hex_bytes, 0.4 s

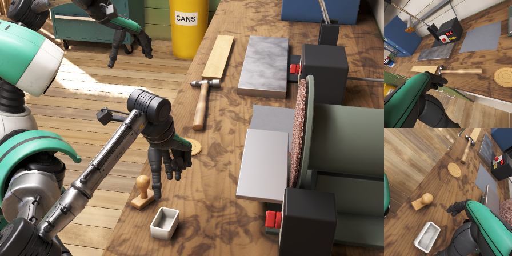R -52 640 837, 5 96 -26, 28 24 93, 92, tips 15 -6 124, 24 100 125, 6 101 125, -10 40 66, -21 39 59. L -166 530 1254, 0 100 0, -82 0 -57, 96, tips 15 12 123, 21 -106 124, 4 -106 125, -13 -107 122, -28 -104 102. Camera 747, 0 51 86, 100 -1 0

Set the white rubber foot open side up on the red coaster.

82379C9246E68E682F0BD800800800800800800800800800800800800800800800800800800800800800000800800800800800800800800800800800800800800800
